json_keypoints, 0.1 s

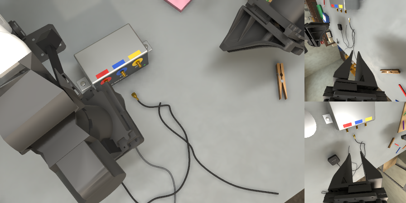R 278 -190 102, 1 44 -90, 2 90 44, 28. L 298 27 105, 17 -75 -63, 17 66 -73, 14. Camera 459 -215 647, -26 14 -96, 54 84 -2
{"right": {"points": [276.3, -242.1, 210.3, 277.2, -211.2, 91.8, 278.1, -168.1, 112.8]}, "left": {"points": [276.9, 117.8, 181.5, 300.5, 38.5, 92.9, 294.6, 16.2, 117.9]}}

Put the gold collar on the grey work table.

{"right": {"points": [278.5, -269.8, 220.5, 282.9, -231.5, 104.4, 284.1, -189.8, 128.1]}, "left": {"points": [276.8, 117.8, 181.4, 300.3, 38.5, 92.8, 294.5, 16.2, 117.7]}}
